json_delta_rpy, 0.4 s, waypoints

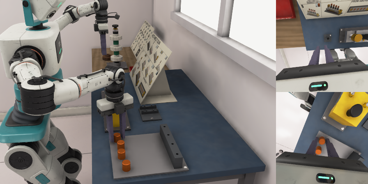R 359 -332 22, 0 0 -100, 94 33 0, 36. L 353 284 180, 0 0 -100, 7 -100 0, 21. Base. Camera 294 -1216 627, 15 89 -43, 99 -17 -1

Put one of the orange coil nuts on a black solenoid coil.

{"right": {"position": {"x": -0.1, "y": -0.2, "z": 2.0}, "grip": 0.01}, "left": {"position": {"x": -0.1, "y": 0.0, "z": 0.0}}}
